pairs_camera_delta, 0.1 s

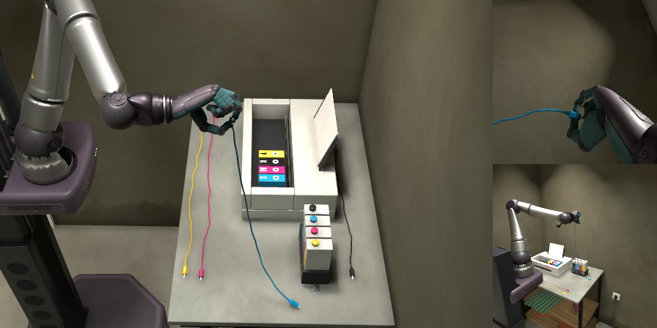R -18 -84 1191, 80 56 20, 58 -81 -7, 2, tips 17 35 106, 21 57 107, 6 46 62, -10 44 56, -22 42 51. Base. Camera 1448, 0 -69 -73

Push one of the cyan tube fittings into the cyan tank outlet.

position x=+2 y=-40 z=+38 rotation rx=+0.4 ry=+0.0 rz=+0.0 grip=-2 thumb thumb_x=+3 thumb_y=+17 thumb_z=-10 index index_x=+1 index_y=-16 index_z=-10 middle middle_x=+0 middle_y=+0 middle_z=+0 ring ring_x=+0 ring_y=+0 ring_z=+0 little little_x=+0 little_y=+0 little_z=+0 | base forward=+0 left=+0 turn_left=+0.0
